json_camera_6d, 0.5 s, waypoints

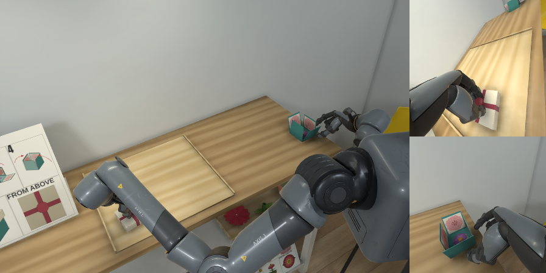R 433 -26 1275, -65 48 59, 22 -62 75, 30, tips 17 14 123, 26 78 125, 6 44 75, -13 40 67. L -220 217 1009, 6 78 62, -19 62 -76, 15, tips 17 -30 123, 25 -62 125, 6 -62 124, -13 -40 63. Camera 833, -5 -78 -63
{"right": {"position": [0.433, -0.026, 1.275], "rotation": [-0.725, -0.621, -0.299, 0.220, -0.619, 0.754], "gripper": 0.030, "thumb": [0.017, 0.014, 0.123], "index": [0.026, 0.078, 0.125], "middle": [0.006, 0.044, 0.075], "ring": [-0.013, 0.040, 0.067]}, "left": {"position": [-0.220, 0.217, 1.009], "rotation": [0.981, 0.074, -0.179, -0.185, 0.622, -0.761], "gripper": 0.015, "thumb": [0.017, -0.030, 0.123], "index": [0.025, -0.062, 0.125], "middle": [0.006, -0.062, 0.124], "ring": [-0.013, -0.040, 0.063]}}

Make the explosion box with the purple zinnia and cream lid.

{"right": {"position": [0.433, -0.026, 1.275], "rotation": [-0.725, -0.621, -0.299, 0.220, -0.619, 0.754], "gripper": 0.030, "thumb": [0.017, 0.014, 0.124], "index": [0.026, 0.078, 0.125], "middle": [0.006, 0.044, 0.075], "ring": [-0.013, 0.040, 0.067]}, "left": {"position": [-0.218, 0.208, 1.005], "rotation": [0.981, 0.073, -0.179, -0.185, 0.622, -0.761], "gripper": 0.000, "thumb": [0.019, -0.044, 0.119], "index": [0.024, -0.053, 0.123], "middle": [0.006, -0.054, 0.121], "ring": [-0.013, -0.040, 0.058]}}
